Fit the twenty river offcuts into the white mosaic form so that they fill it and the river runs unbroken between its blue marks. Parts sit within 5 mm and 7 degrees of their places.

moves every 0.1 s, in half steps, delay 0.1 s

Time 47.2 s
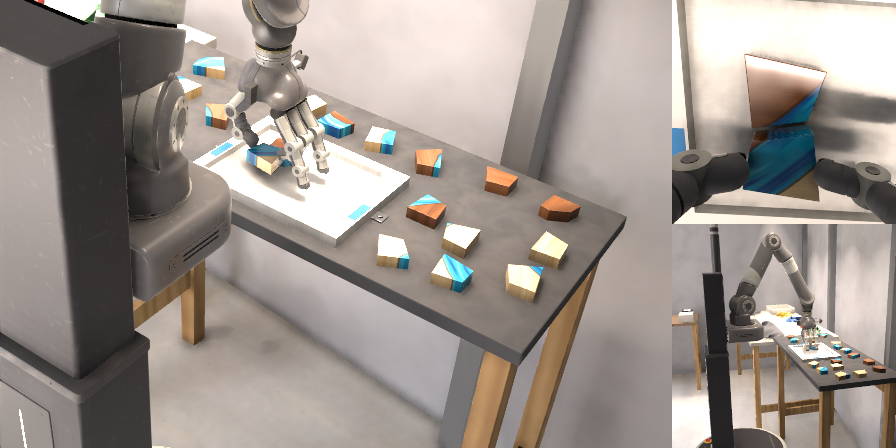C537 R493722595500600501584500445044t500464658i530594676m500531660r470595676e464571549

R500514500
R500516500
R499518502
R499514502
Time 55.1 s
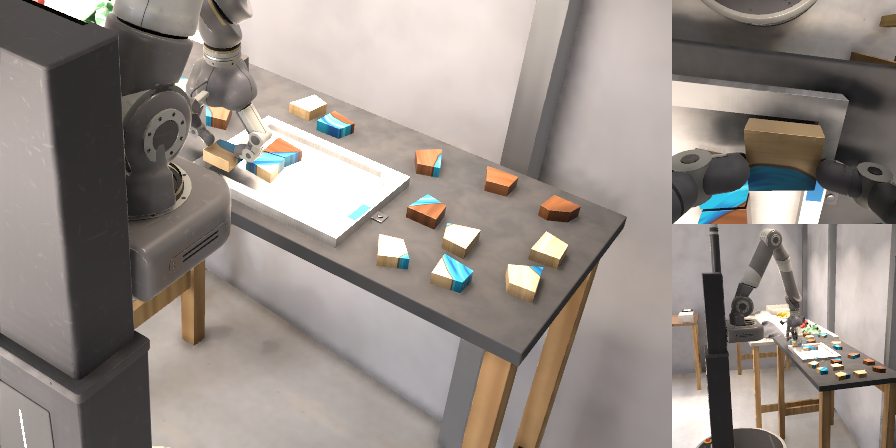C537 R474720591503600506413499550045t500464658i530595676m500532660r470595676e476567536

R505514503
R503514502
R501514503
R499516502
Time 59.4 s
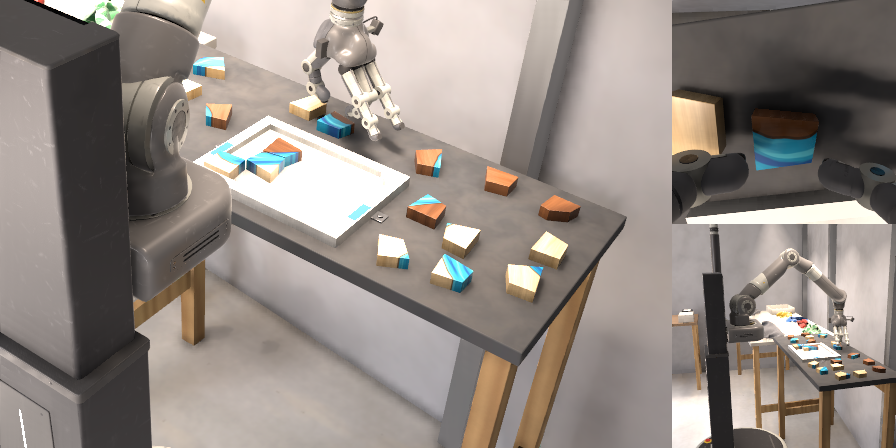C537 R523721636500600500571500430047t500464658i530625657m500534660r470624657e477593573

hold
R499510497502498501500
R501518498503498499500
R501524498501498498500
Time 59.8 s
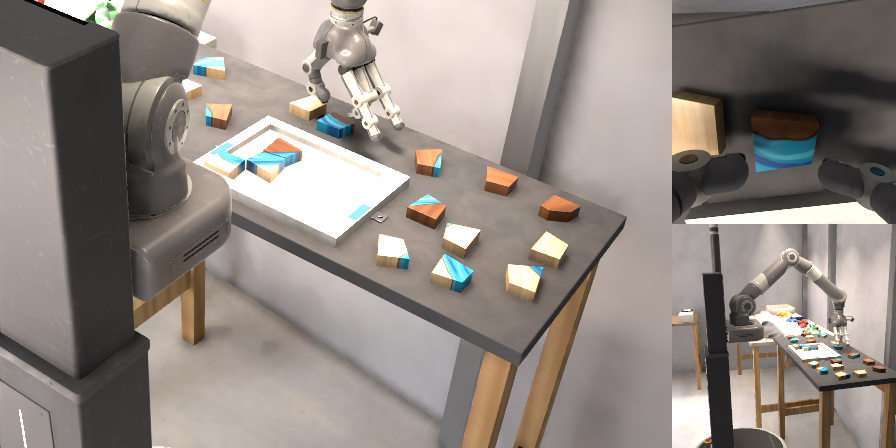C537 R523722636500600500572500430047t500464658i530625657m500534660r470624657e477594573

R498526499500498500500
R498526499
R501520498
R501512498
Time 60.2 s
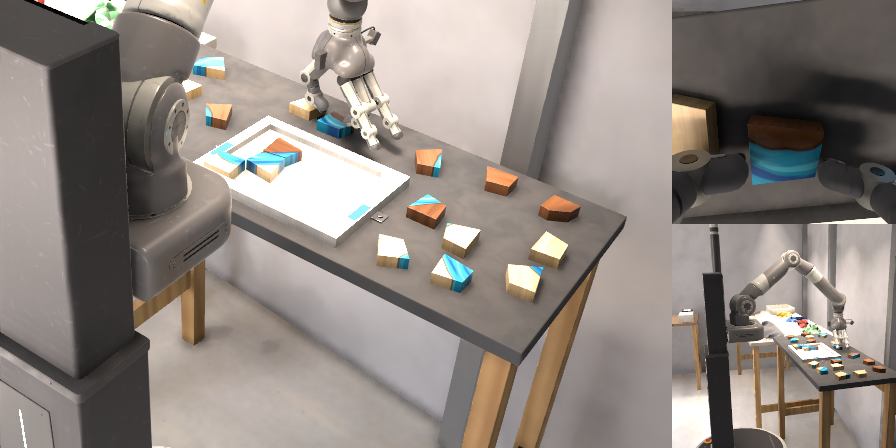C537 R523727636500600500573500431047t500464658i530625657m500534660r470624657e478596574

R500506500
R500504500
hold
Rt500503500m500496500
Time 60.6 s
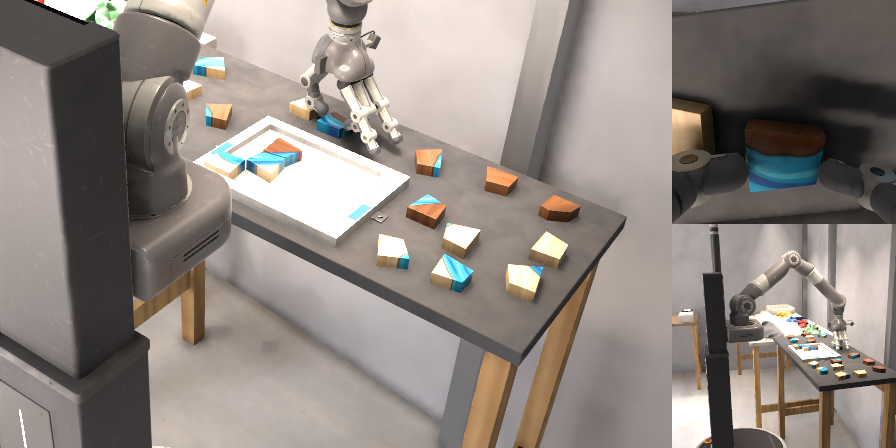C537 R523728636500600501572500431047t500464658i530625657m500534660r470624657e478596575

Rt500504500
hold
Rt500500501m500498499
Rt500502499i500497503m500493497r500495504
R503504499t500504498i500493506m500490496r500493506
Rt500505498i500491508m500490496r500492506
R500500500i500492506r500492506
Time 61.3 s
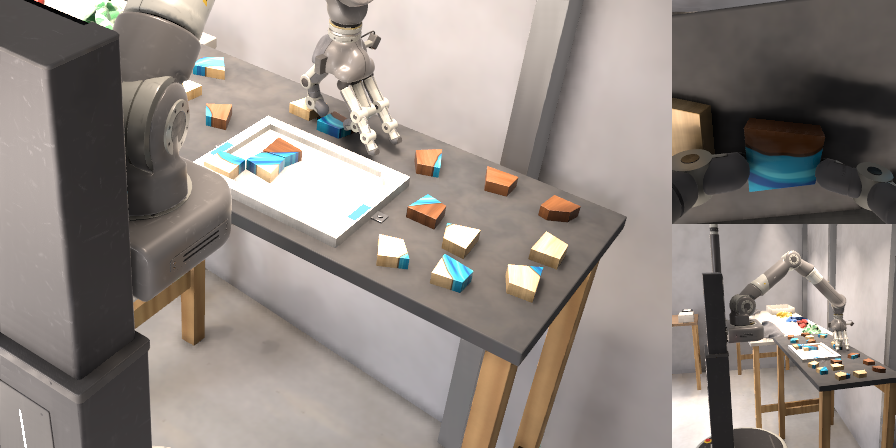C537 R523728636500600501572500431045t500464658i530621661m500532660r470619661e478596575

R500494500t500506498i500492506r500492506
R500480500i500493505r500492505
R497468498i500497502r500492505
R484462488r500492505
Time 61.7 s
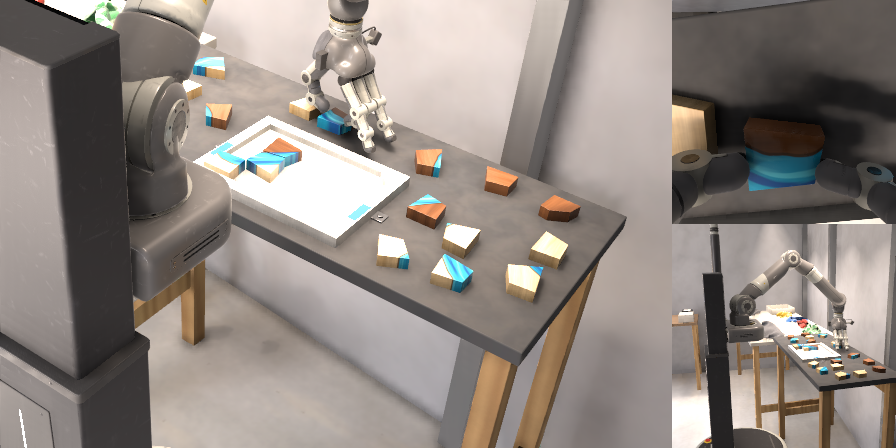C537 R523724636500600501572500431045t500464658i530607671m500532660r470608669e477594573

R471462478500498500500m500490497r500492505
R453466465500496500500r500492505
R438476452500496500500r500492504
R429488444500496500500
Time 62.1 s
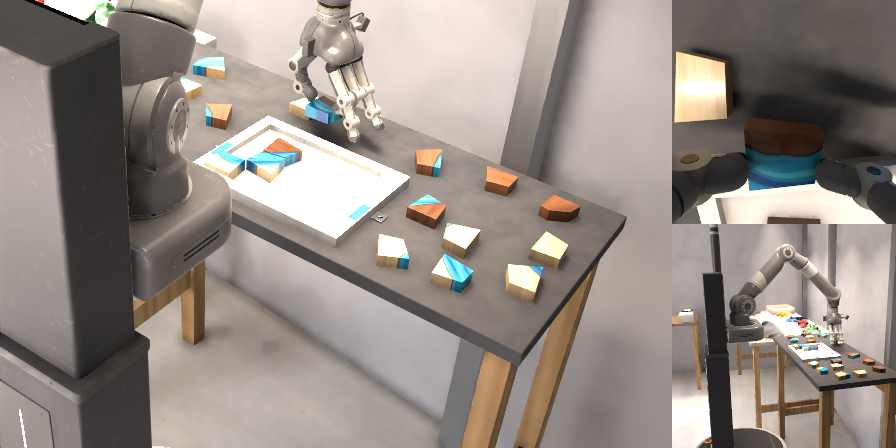C537 R513716628500600501574501433044t500464658i530605672m500532660r470599674e471584565

R427498443498496499500
R427502443497496501500r500497501
R430502442499496502500
R428502441499496502500
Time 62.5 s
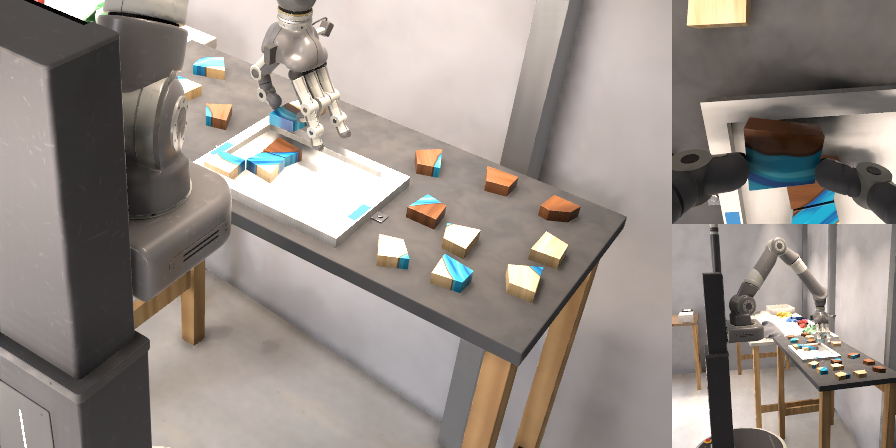C537 R499716617500600501576500435044t500464658i530605672m500532660r470595676e464577559

R430504442499496502500
R434506450497496501500
R446510459498496499500
R465512472
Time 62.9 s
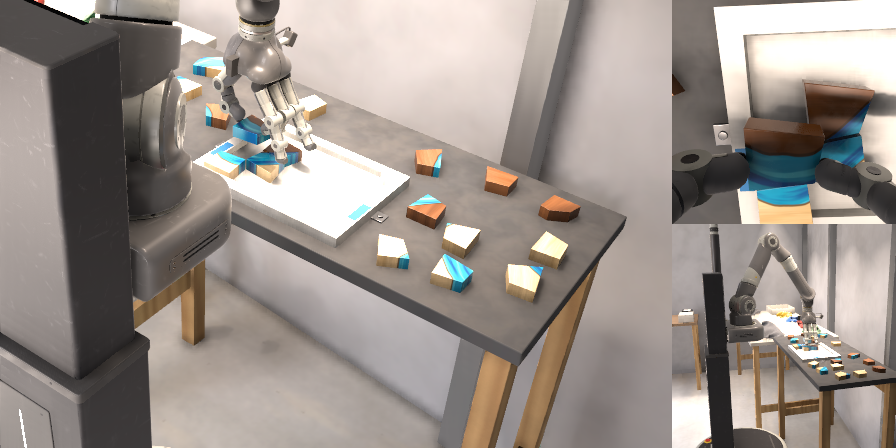C537 R483717604501600501578500437044t500464658i530605672m500532660r470594676e457570549

R483510485499498502500
R494508494
hold
hold
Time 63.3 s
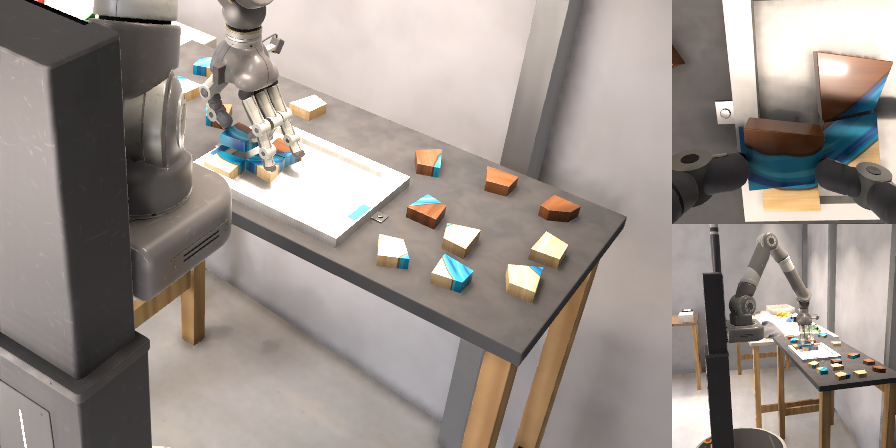C537 R480718602500600501579500438044t500464658i530605672m500532660r470594676e456570549

hold
R502506501499500502500
R502510501496500502500
R500514500
R499516497
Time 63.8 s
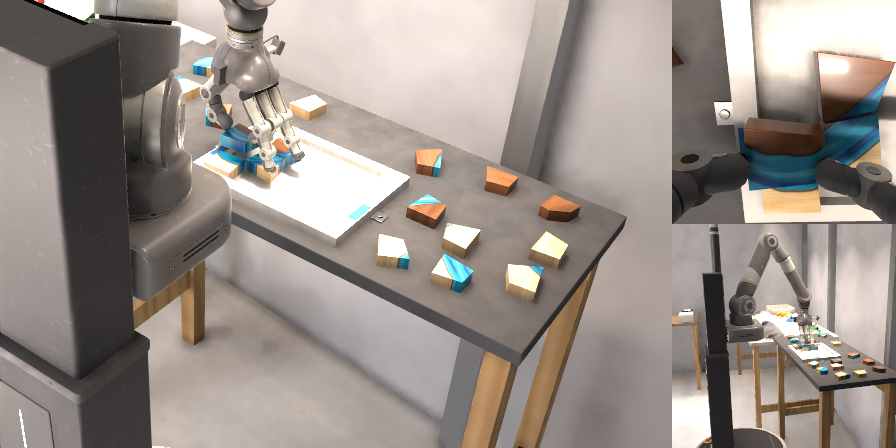C537 R480719603499600499578500438044t500464658i530605672m500532660r470594676e457571550

R504514493
R508514491
R506514494
R501514498
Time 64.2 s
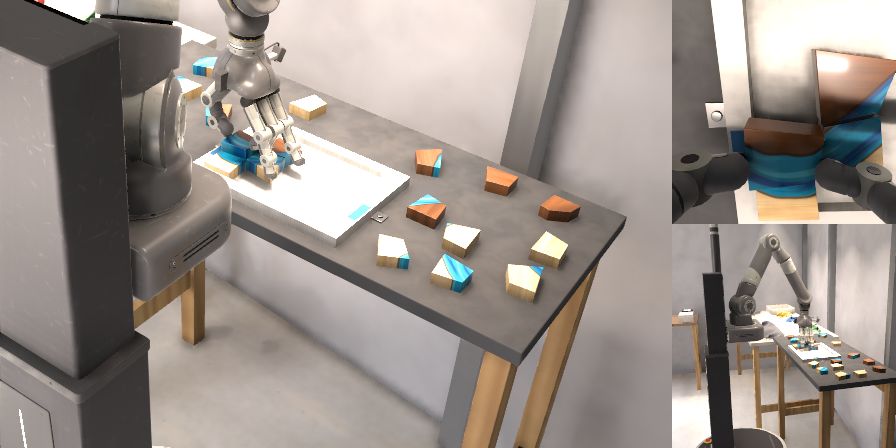C537 R481722601499600499579500438044t500464658i530605672m500532660r470594676e458572552

R500514500
R500512500
R499510502
hold
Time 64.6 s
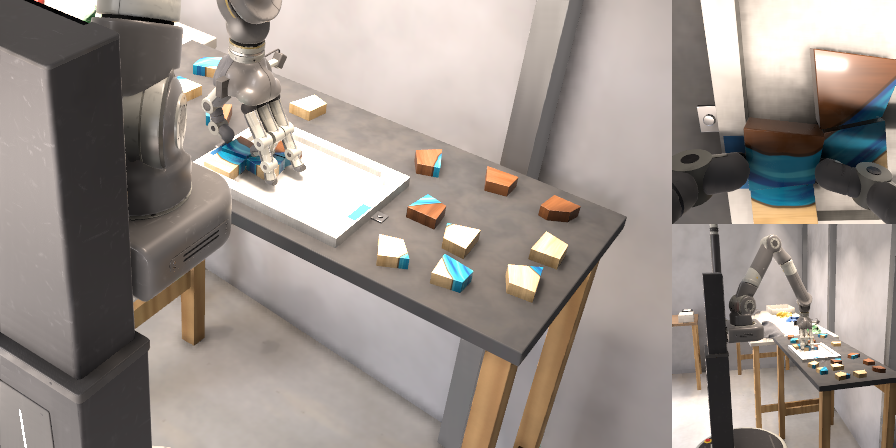C537 R481724601499600499578500438044t500464658i530605672m500532660r470594676e459573554

R500504500
hold
hold
R498502499
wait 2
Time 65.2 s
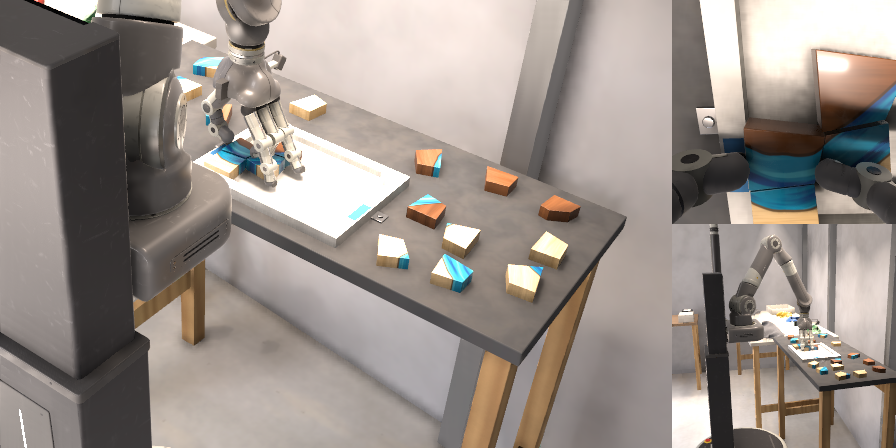C537 R481725601499600499578500438044t500464658i530605672m500532660r470594676e459574554

Rt500503499i500501499m500495499
Rt500499500i500501500m500499500
R500498500m500501500
R500494500i500502499
R499486502500496500500i500505497m500503500r500506497
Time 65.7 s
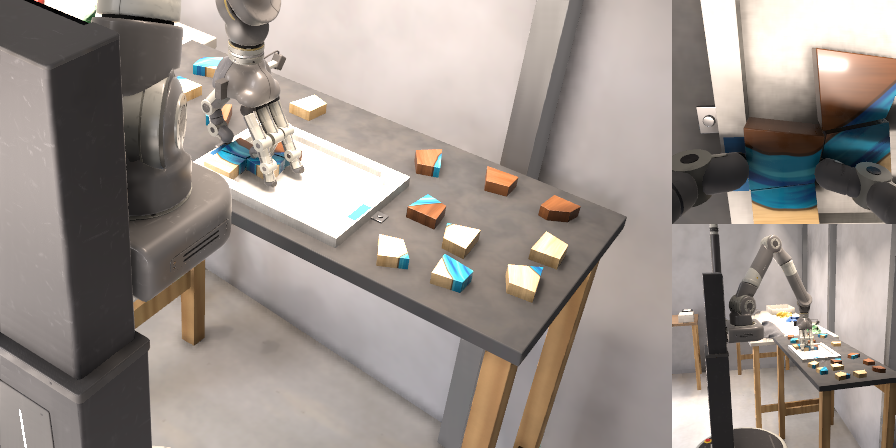C537 R481725601499600499578500438045t500464658i530605672m500532660r470594676e458573554

R497480505500492500500t500501500i500511492r500518491
R489478519500476500500i500514490r500520489
R474480536500452500500t500500499i500510492r500518488
R463484550500432500500i500507495r500512491
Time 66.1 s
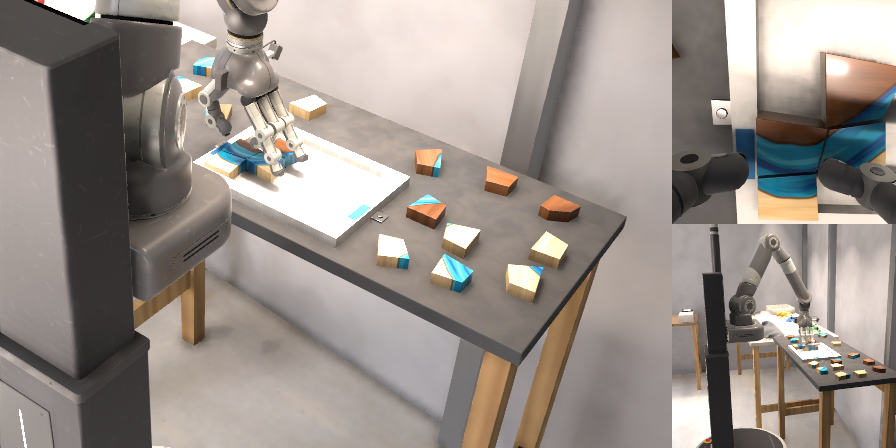C537 R479720604499600499587500450047t500464658i530614666m500534660r470612667e457572552

R455492560500418500500i500505496r500510492
R452498565500412500500i500505496
R451500567500410500500i500506495r500504497
R451502567500410500500i500505495r500502498e514520527
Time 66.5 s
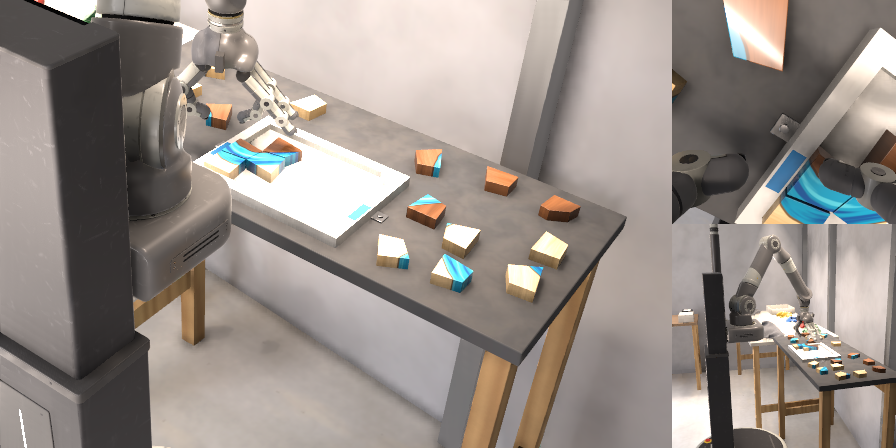C537 R470718616500600498600500502048t500464657i530619662m500534660r470622659e457574555

R451502567502410501500i500504496e515522530
R453502568501410503500i500503497r500501499
R451502567501410503500i500505496r500504496
R451502567502410501500
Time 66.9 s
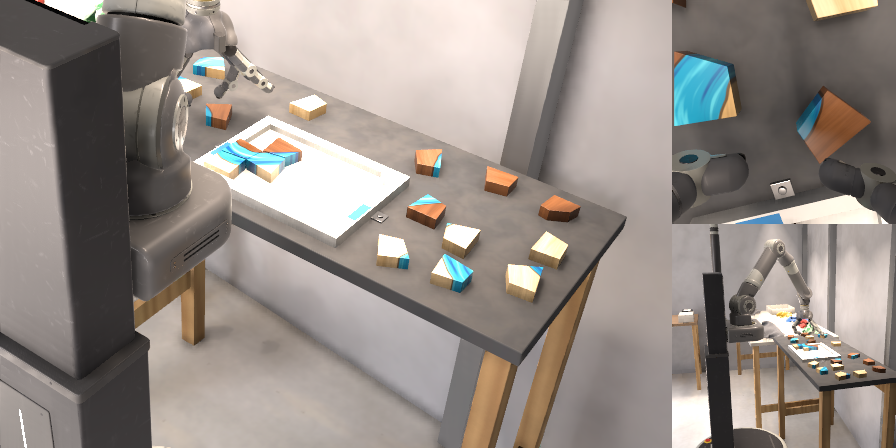C537 R458718633501600499569501573048t500464657i530621660m500534660r470622660e460581564

R451502567502410501500i500503497r500504497
R451502567502410501500
R451502567502410501500r500502498
R451502567502410501500
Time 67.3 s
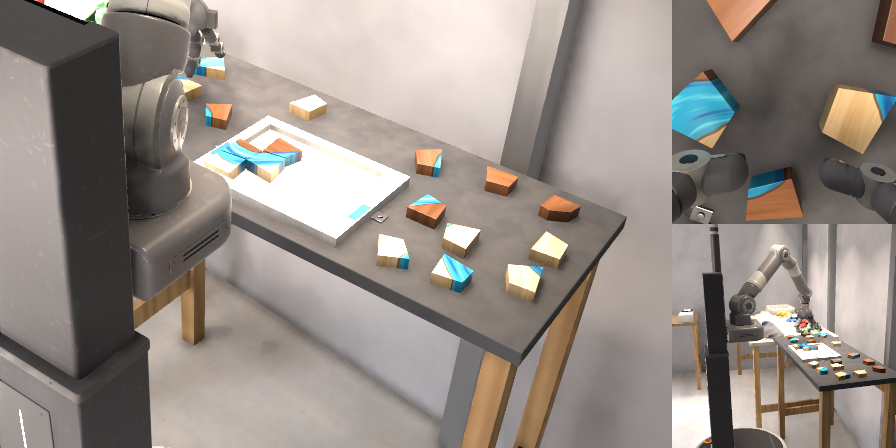C537 R447718647501600499505501600048t500464657i530625657m500534660r470625657e461589573

R452502565500410500500
R452504565500410500500
R451504567502410501500
R453506563502416501500
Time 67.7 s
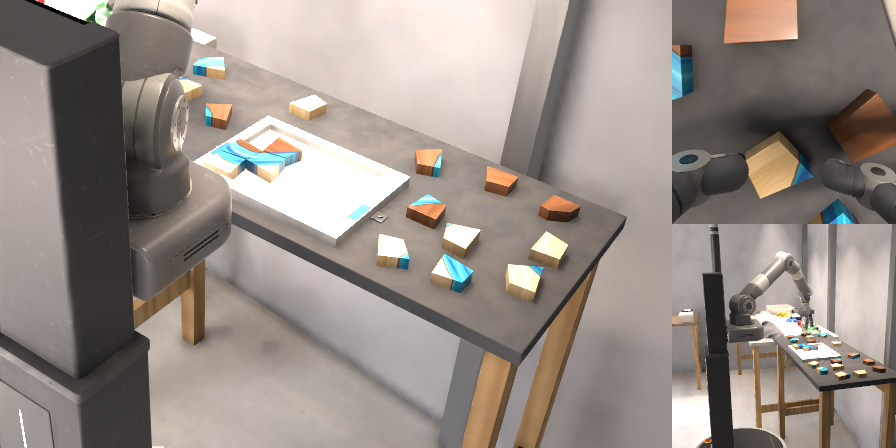C537 R437718662501600499440501580048t500464657i530625657m500534660r470625657e461601582

R460510555502426501500
R471512541502444501500
R485512521502468501500
R494510510502486501500
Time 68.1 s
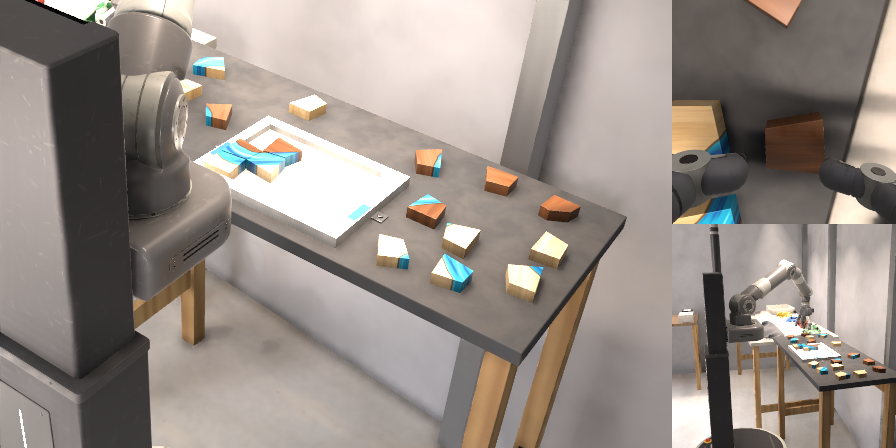C537 R429720673500600500409500541048t500464657i530625657m500534660r470625657e458611588

R498508503
hold
R498502499500500500500
R501500498
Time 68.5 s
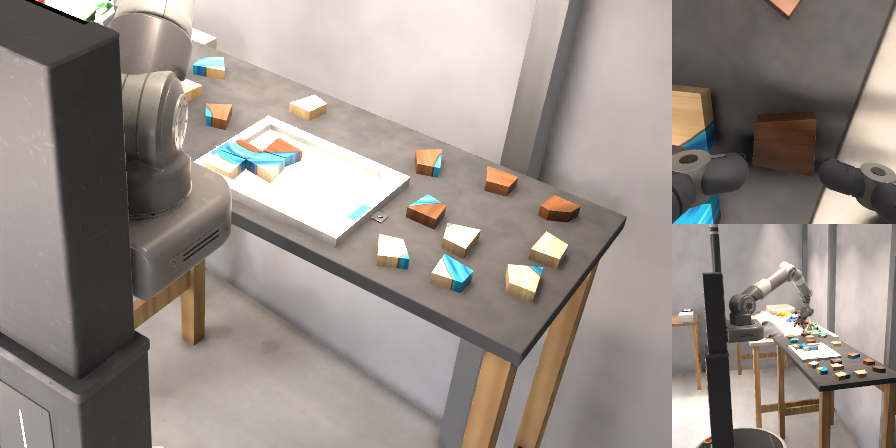C537 R428721674500600500408500538048t500464657i530625657m500534660r470625657e458612588

hold
hold
R500502500
hold
R500510500
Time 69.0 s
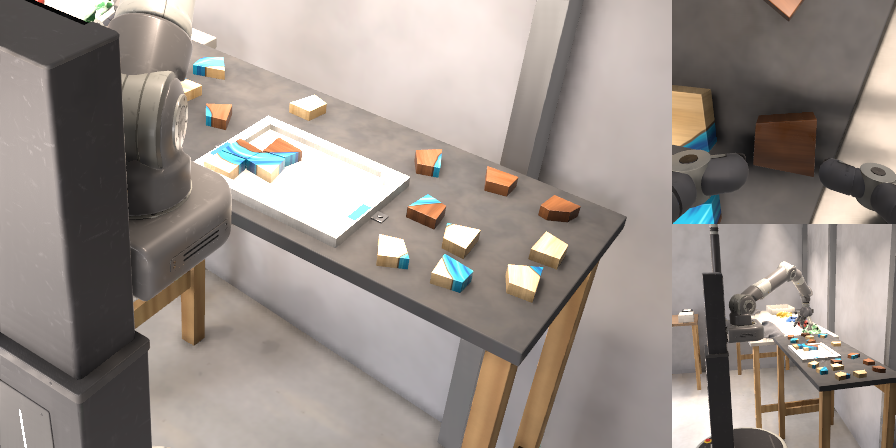C537 R428721673500600500407500538048t500464657i530625657m500534660r470625657e458612588

R500518500
R499526502
R499526502
R498524499
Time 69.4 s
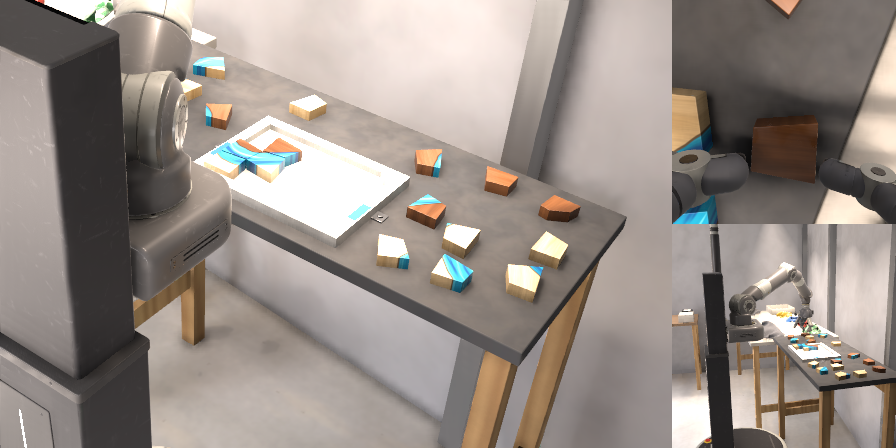C537 R428724674500600500407500538048t500464657i530625657m500534660r470625657e458614589

R499520497
R501514498
Rt500503501m500496500
R500502500t500504501m500495500
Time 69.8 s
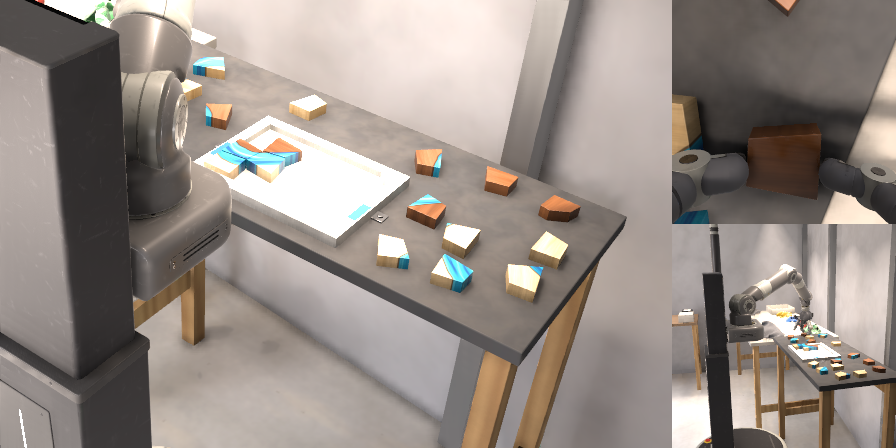C537 R428728673500600500407500538048t500464657i530625657m500534660r470625657e457616590

R500502500t500504500
Rt500500499i500499501m500498499r500499501
Rt500502499i500495504m500494497r500495505
Rt500505498i500493506m500490496r500493506
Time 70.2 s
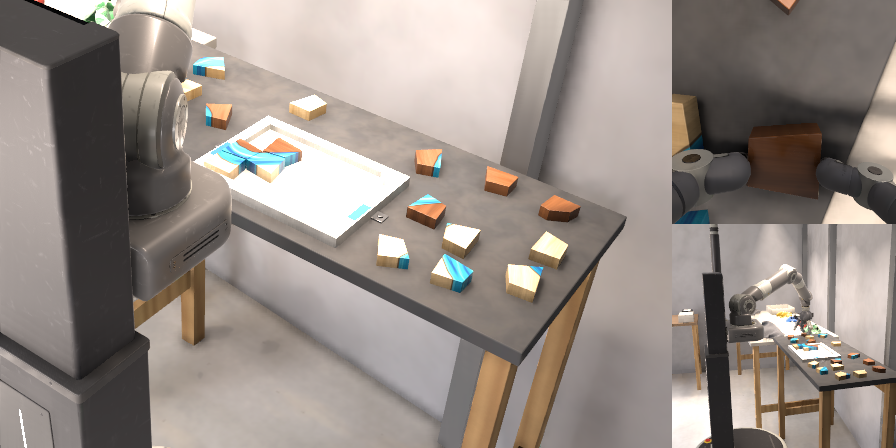C537 R428728674500600500407500538045t500465659i530625657m500533661r470625657e458616590

R500502500i500492506r500493506
R500500500t500506497i500492506r500492506
R500494500i500492506r500492506
R500480500i500492505r500492506
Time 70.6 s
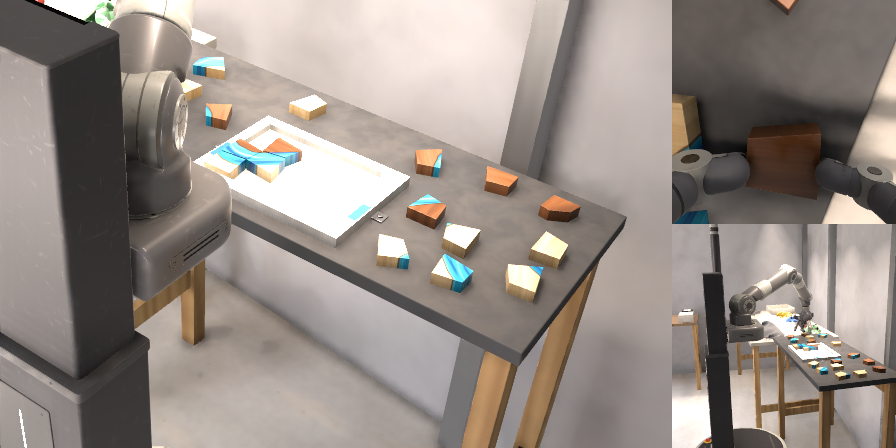C537 R428728674500600500407500538045t500464658i530615665m500532660r470616665e457615590

R502468497500504500500i500492505r500492505
R512462488500518500500i500492505r500492505
R521462480500532500500i500492505r500493504
R535468468500552500500i500492505r500493504
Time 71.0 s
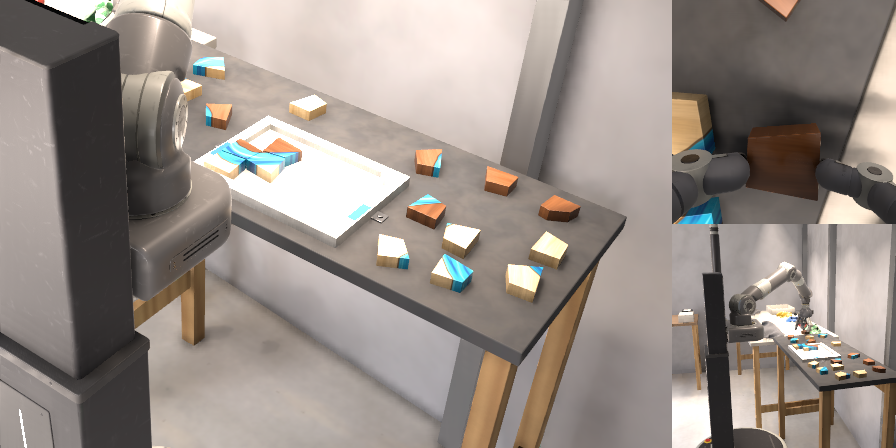C537 R429722673500600500410500543045t500464658i530607670m500532660r470607670e458611588

R545476455500570500500i500492504
R549488448498580499500
R552496447498582499500i500496502r500497501
R552502447500582500500
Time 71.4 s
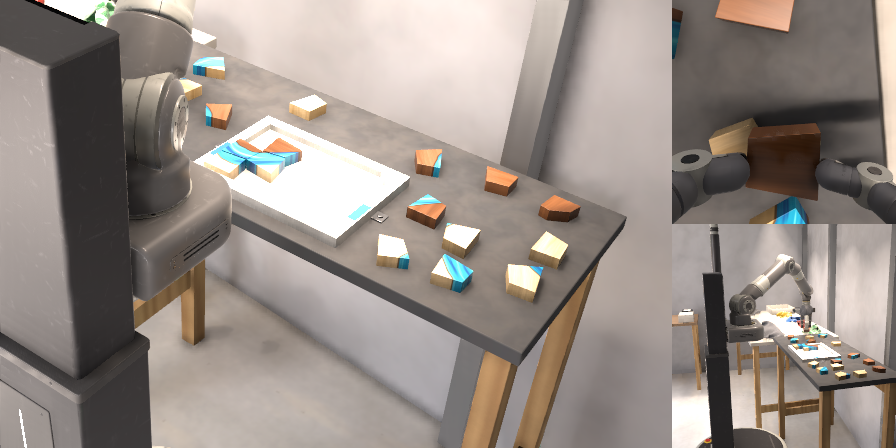C537 R438716664501600500441500581045t500464658i530597675m500532660r470601674e461599580

R552502447499582502500i500498501r500497501
R550500446499584502500r500496502
R552500447498584499500
R552502447498582499500
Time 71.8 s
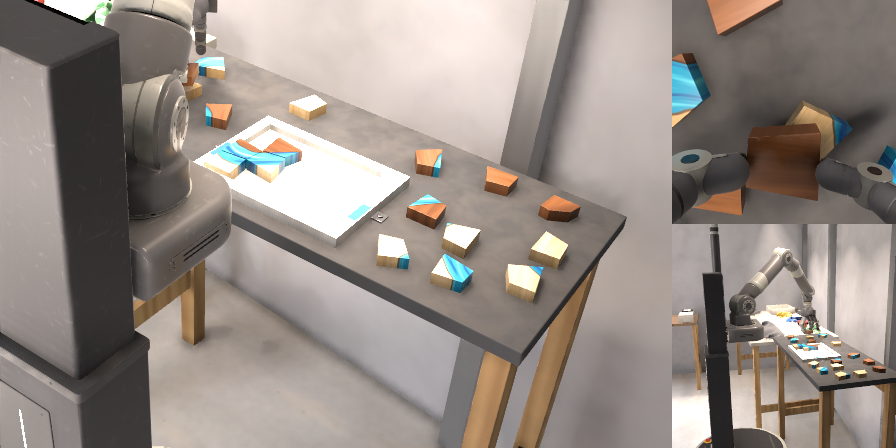C537 R450716652500600500502500600045t500464658i530595676m500532660r470597675e462589573

R552502447500582500500e506470466
R555502446500584500500
R555502446498582499500
R549502448497582501500
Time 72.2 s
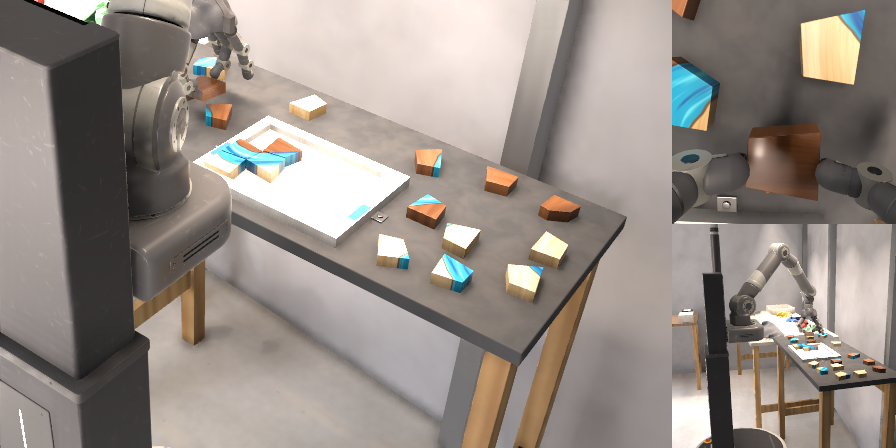C537 R463716639500600500568500573045t500464658i530595676m500532660r470595677e463581564

R549502448500582500500
R552500447500582500500
R552500447500582500500
R551502449498582499500
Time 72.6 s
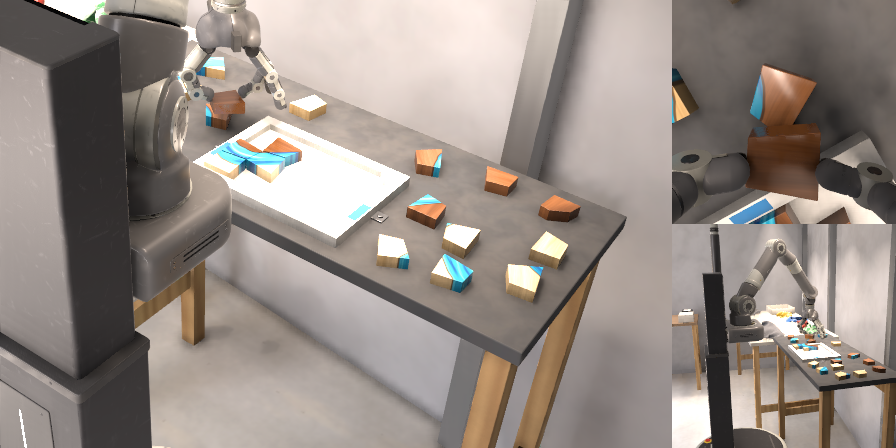C537 R473716628500600500597500526045t500464658i530595676m500532660r470595677e462578559

R549506448498580499500
R546508453500572500500
R540510461500562500500
R524510475498540499500
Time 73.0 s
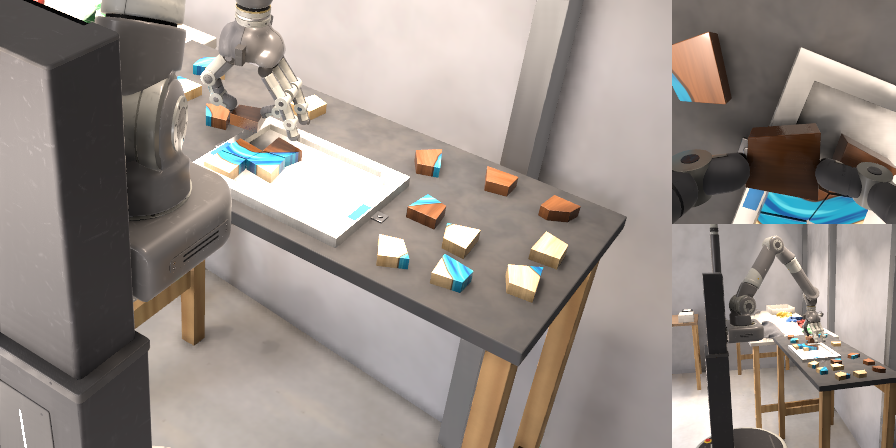C537 R484716617499600500594501466045t500464658i530595676m500532660r470595677e462575555

R512510488498520499500
R505508496
R501506498
hold
